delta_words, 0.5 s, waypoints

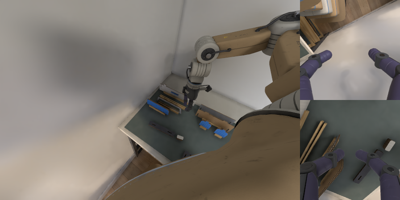R 192 515 367, 0 100 -5, -2 -5 -100, 17, tips 0 -17 146, 0 17 147. L -340 147 -91, -1 100 0, -87 -1 -49, 60, tips 0 39 146, 0 -38 146. Base. Head -31 52. Camera 650, 0 78 62, 100 0 0

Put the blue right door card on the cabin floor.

R left 17 down 26 away 162 tipnear 1 cw 33 tipleft 1 open 3t500499500i500502500 L left 1 away 1 tipaway 0 open 1t500500500i500500500 B500500500
